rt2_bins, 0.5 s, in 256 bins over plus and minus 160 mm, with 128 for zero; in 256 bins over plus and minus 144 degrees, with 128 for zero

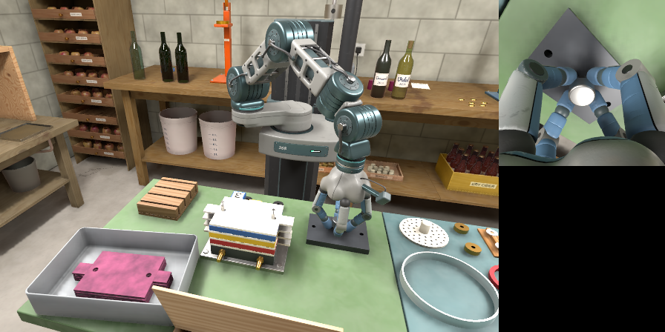R 498 164 33, 0 0 -100, -2 -100 0, 25, tips 0 -22 157, 22 0 157, 0 22 157, -22 0 157. Base. Camera 1117 76 510, -86 -19 -48, -22 98 1

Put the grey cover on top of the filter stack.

0 128 128 129 128 128 128 240 128 128 128 128 128 128 128 128 128 128 128 128 128 128 128
